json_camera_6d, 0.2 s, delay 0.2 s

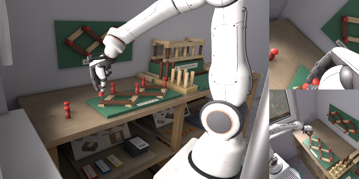R -166 -7 990, 1 88 47, -61 -37 71, 2, tips 22 53 176, 34 73 177, 9 80 179, -14 61 79, -31 59 72. Base. Camera 444, 3 -94 -34
{"arm": {"position": [-0.166, -0.007, 0.990], "rotation": [-0.796, 0.295, -0.529, -0.605, -0.369, 0.705], "gripper": 0.002, "thumb": [0.022, 0.053, 0.176], "index": [0.034, 0.073, 0.177], "middle": [0.009, 0.080, 0.179], "ring": [-0.014, 0.061, 0.079], "little": [-0.031, 0.059, 0.072]}, "base": [0.000, 0.000, 0.000]}

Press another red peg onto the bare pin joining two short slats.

{"arm": {"position": [-0.161, -0.005, 0.993], "rotation": [-0.795, 0.306, -0.525, -0.607, -0.366, 0.706], "gripper": 0.000, "thumb": [0.023, 0.067, 0.172], "index": [0.033, 0.069, 0.176], "middle": [0.008, 0.069, 0.174], "ring": [-0.015, 0.061, 0.079], "little": [-0.030, 0.059, 0.073]}, "base": [0.000, 0.000, 0.000]}
